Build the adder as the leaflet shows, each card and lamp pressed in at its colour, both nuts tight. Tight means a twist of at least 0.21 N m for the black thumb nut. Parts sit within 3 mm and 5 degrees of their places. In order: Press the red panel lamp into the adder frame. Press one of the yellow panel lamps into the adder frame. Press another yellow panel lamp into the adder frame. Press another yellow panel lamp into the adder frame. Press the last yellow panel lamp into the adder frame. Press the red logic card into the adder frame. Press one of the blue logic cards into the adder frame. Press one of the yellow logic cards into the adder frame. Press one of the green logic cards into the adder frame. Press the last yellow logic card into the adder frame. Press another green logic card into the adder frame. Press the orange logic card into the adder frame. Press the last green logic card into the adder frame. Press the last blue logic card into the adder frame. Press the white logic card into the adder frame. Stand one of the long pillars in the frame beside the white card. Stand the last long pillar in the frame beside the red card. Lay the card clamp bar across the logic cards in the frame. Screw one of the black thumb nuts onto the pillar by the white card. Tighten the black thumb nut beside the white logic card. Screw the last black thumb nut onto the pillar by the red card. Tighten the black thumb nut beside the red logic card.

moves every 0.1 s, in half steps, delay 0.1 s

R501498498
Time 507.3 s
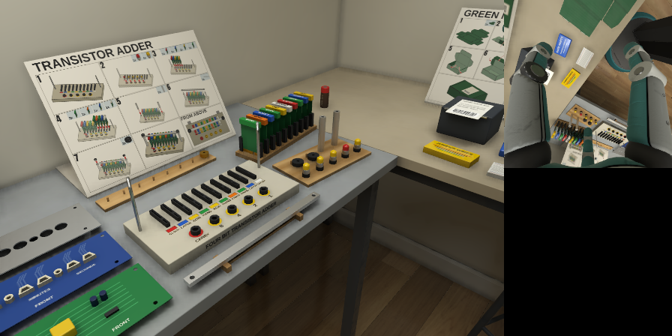C531 R631535418500600500409500458158t500410647i585472647m553573647r447573647l415472647e613401347

B503500504
B512499515
B523498529
B534497542
B542497551
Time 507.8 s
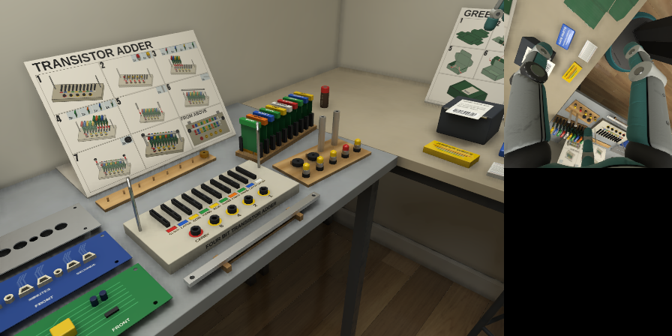C531 R620534426500600500413500451158t500410647i585472647m553573647r447573647l415472647e606401355

B546496557
B547497559
B545497557
B539498550
B531498540
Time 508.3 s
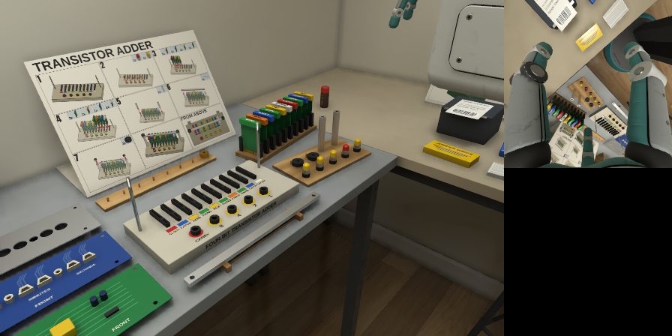C531 R582535449500600500424500435158t500410647i585472647m553573647r447573647l415472647e584401375

B520498526
B509499512
hold
hold
hold
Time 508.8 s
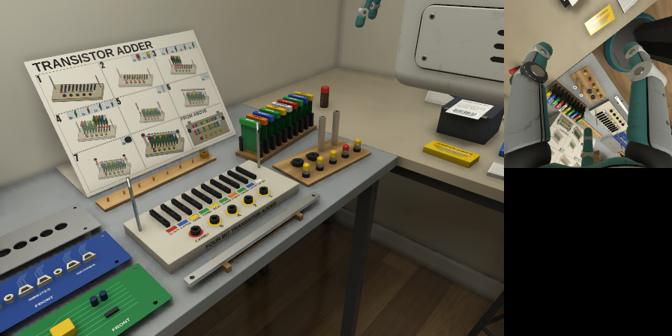C531 R574534451500600500428500431158t500410647i585472647m553573647r447573647l415472647e579401378

hold
hold
hold
hold
hold
R501502498
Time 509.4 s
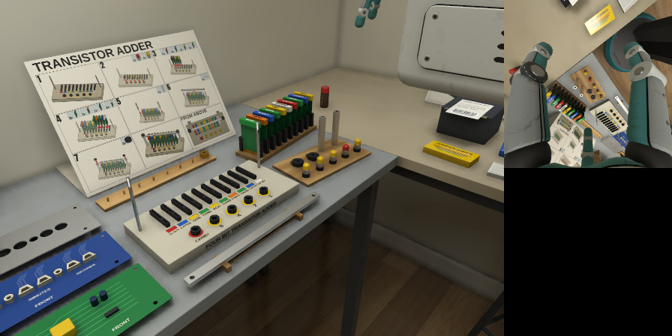C531 R573535452500600500428500431158t500410647i585472647m553573647r447573647l415472647e579401379

R501514498e500514500
R501530498e500532500
R501544498e500544500
R501550498e499548504
R501550498e499546504
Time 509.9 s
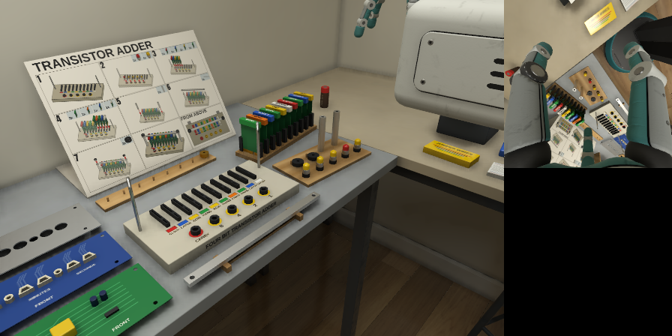C531 R573542452500600500428500431158t500410647i585472647m553573647r447573647l415472647e579409380

R501544498e499544502
R500540497e500542500
R500536497e500540497
R501526498e500536490
hold
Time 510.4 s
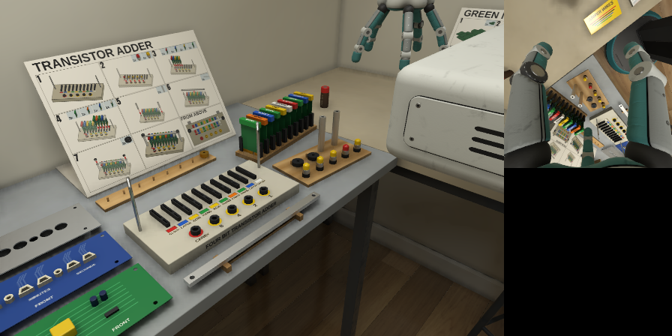C531 R573554451500600500428500431158t500410647i585472647m553573647r447573647l415472647e579420379

hold
hold
hold
hold
hold
Ri505498498l495498498
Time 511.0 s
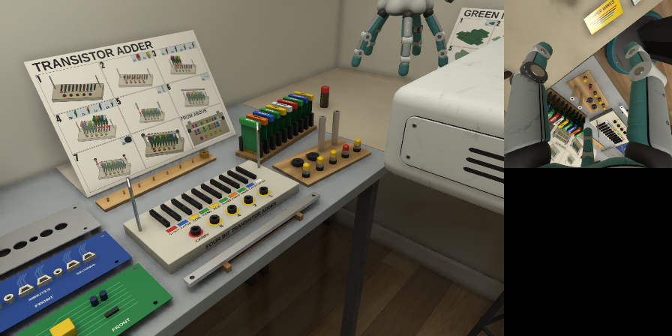C531 R573554452500600500428500431158t500410647i585472647m553573647r447573647l415472647e579421379

Ri514496493l486496493
Ri518494490l482494490
Ri521493486l479493486
Ri516495487l484495487
Ri510497491l490497491
hold
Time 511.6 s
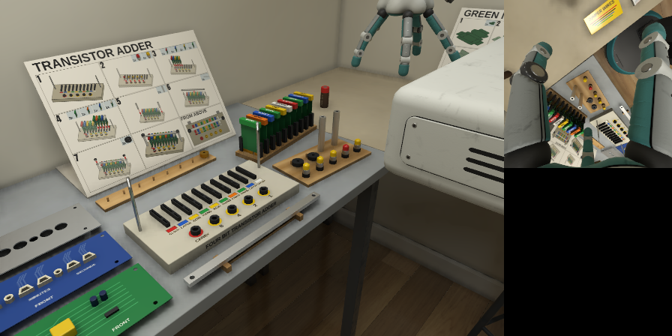C531 R573554452500600500428500431158t500410647i608465634m553573647r447573647l392465634e579421379

hold
Rt500502500m498498499r502498499
Rt500509502m490486505r510486505
Rt500534507m486480506r514480506
Rt500539507m486480505r514480505
Rt500539503m486480502r514480502
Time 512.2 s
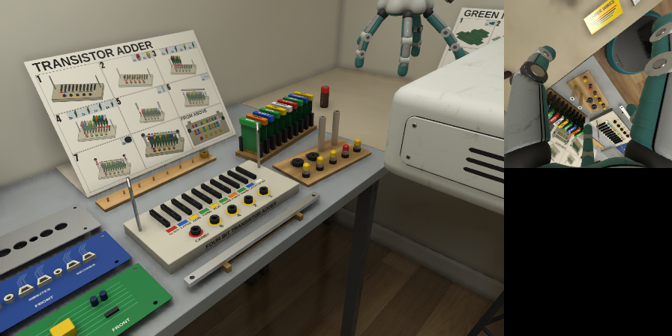C531 R573554452500600500428500431129t500429652i612464629m543559651r457559651l388464629e579421379

Rt500525499m485480501r515480501
Rt500516497m486480499r514480499
Rt500511496m486481497r514481497
Rt500510494
Rm493491496r507490496
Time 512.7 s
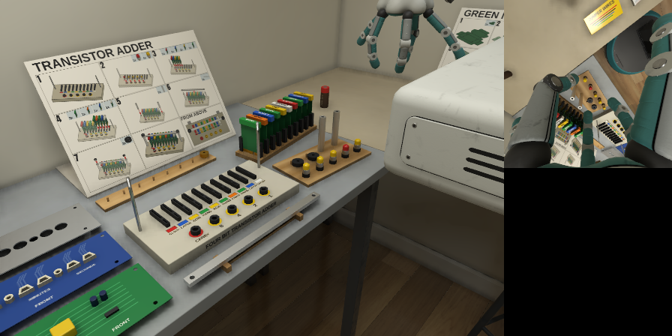C531 R573554452500600500428500431058t500466650i612464629m523531651r477531651l388464629e579421379

Rm496494496r504494496
Rm497496497r503496497
hold
hold
R503498497
hold
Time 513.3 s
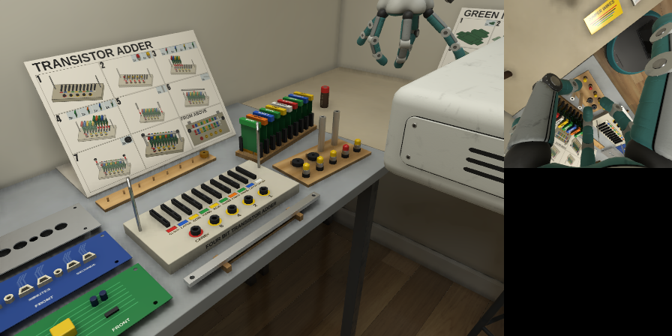C531 R573554452500600500428500431041t500471646i612464629m517523647r483523646l388464629e579421379

hold
hold
R489516494500516500500t500503500m498497500r502498500
R476536491500534500500t500504500m497496500r503496500
R463558488500552500500t500504500
R454572486500566500500t500501500m499499500r501499500
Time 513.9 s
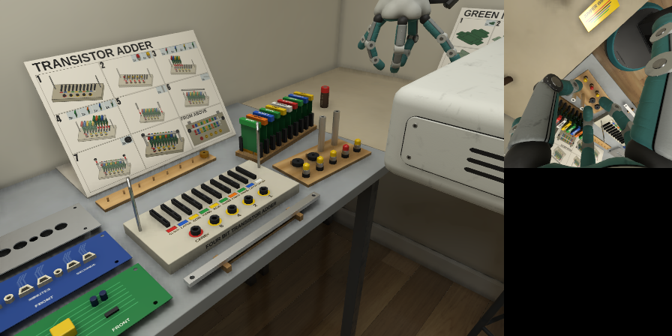C531 R570560450500600500417500444036t500474646i612464629m515521647r485521647l388464629e577423383

R449580484500572500500t500507497i499500501m496494497r504494497l501500501
R447580483500574500500t500501500i501500500m499499500r501499500l499500500
R449578484502574501500t500502499m498498499r502498499
R450578485502572501500t500507497i497501503m495494497r505494497l503501503
R457578486502564501500t500499501i499500501m501501501r499501501l501500501
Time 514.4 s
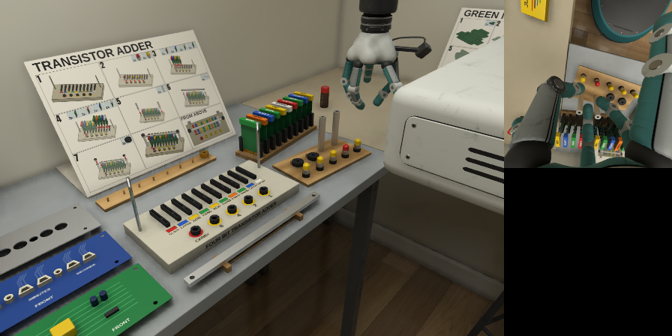C531 R556581447500600500400500507028t500478645i614463628m513518646r487518646l386463628e568433396

R463576488500554500500t500501500m499499500r501499500
R479560491500534500500t500495503m503504502r497504502
R493540497502514501500
R500518497r498502501
Rm501501501
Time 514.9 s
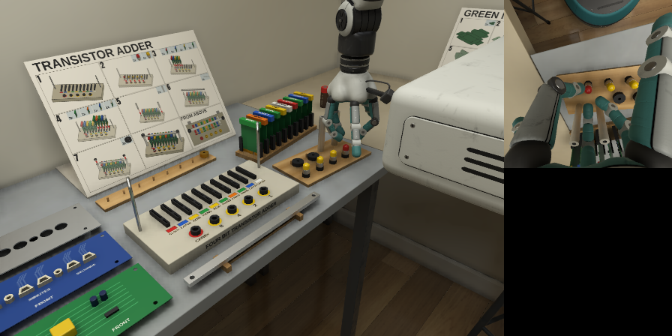C531 R549597445500600500408500539028t500477646i613463629m513518646r487518646l387463629e562442404

R501498498500500500500
hold
hold
hold
R501512498t500504500m498497500r502498500
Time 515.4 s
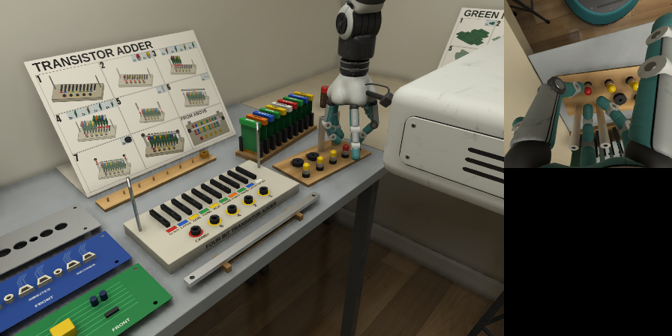C531 R549597445500600500408500539030t500477647i613463629m513519647r487518646l387463629e562442404

R500526500t500505500m497496500r503497500
R500532500t500505500m497495500r503496500
R500526500t500505500m497495500r503496500
R500514500t500505500m497495500r503496500
Rt500505500m496495500r503496500
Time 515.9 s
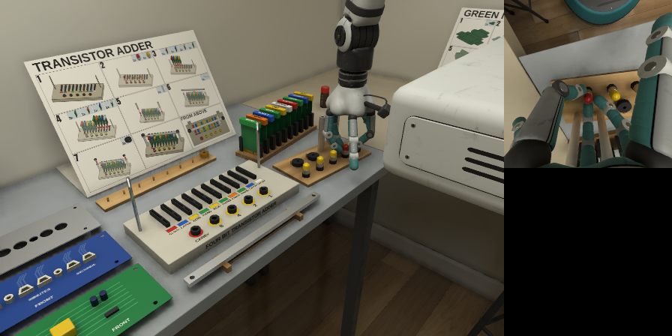C531 R549604445500600500408500539018t500483647i613463629m510514647r490514647l387463629e561447407

Rt500505500m496495499r503496500
R501494498t500502500m499499499r503496500
R501472498t500504497m497496497r502497498
R500446497t500512492i497501502m493490493r506491493l503501502
R492426491t500519487i494502505m489485489r510486489l506502505
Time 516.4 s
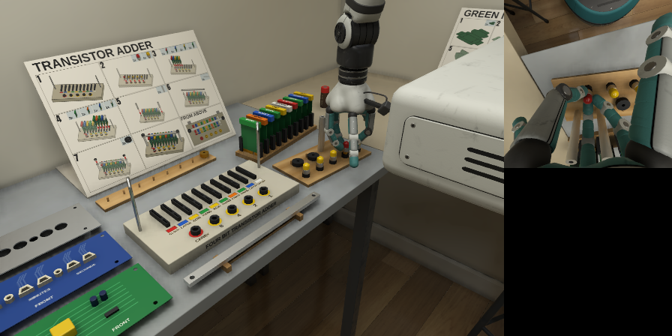C531 R549598445500600500408500539011t500487646i612464630m508510647r492511647l388464630e562443404

R479424478500504500500t500515491i494502505m491488492r508489492l506502505
R456448456500508500500t500515491i494502505m491488492r508489492l506502505
R434476436500510500500t500516490i494502505m491487491r508488491l506502505
R421494426500510500500t500518489i494502505m490486490r510487490l506502505
R420498424499510502500t500520487i494502504m489484488r511486489l506502504
